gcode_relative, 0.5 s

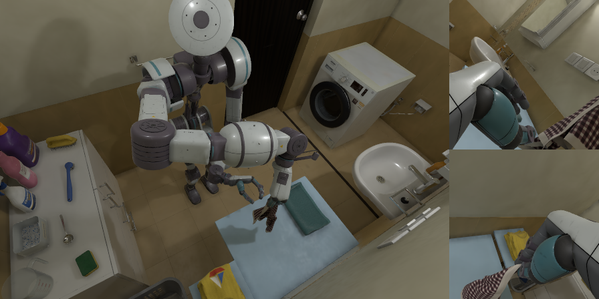R 698 -53 1228, 0 -2 -100, 63 -78 2, 0, tips 20 52 154, 31 63 155, 6 62 154. L 588 3 959, 99 -6 -11, -7 -99 -14, 32, tips 21 -31 153, 29 -84 154, 6 -84 154. Base. Camera 851 -450 2055, -45 36 -82, 55 83 6

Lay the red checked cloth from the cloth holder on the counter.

T2 G91 G1 X3.7 Y-33.0 Z5.8 A0.1 B-0.3 C11.8 S32.6
